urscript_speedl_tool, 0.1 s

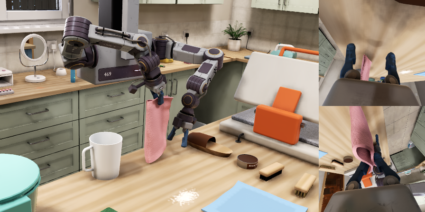R 22 424 1362, 24 90 37, -63 -14 76, 4. L 110 623 1447, -26 94 -22, 64 -1 -77, 72. Base. Camera 671, 2 31 95, 100 -6 0

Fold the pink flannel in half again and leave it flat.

speedl(in_tool([0.003, 0.054, 0.007, -0.02, 0.02, 0.03]), a=5) # right
rq_move(253) # right
speedl(in_tool([0.000, 0.000, 0.000, 0.00, 0.00, 0.00]), a=5) # left
rq_move(0) # left
set_base([0.000, 0.000, 0.00])
